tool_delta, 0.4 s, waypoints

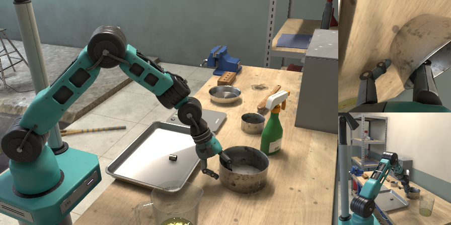R 135 671 848, 40 89 -19, 91 -36 21, 15, tips 0 -16 121, 19 16 122, 0 14 122, -19 16 123. Camera 704, -2 47 88, 100 4 0

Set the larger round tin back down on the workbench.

R495507483500500500520t500489500i500510501m500511501r500509500
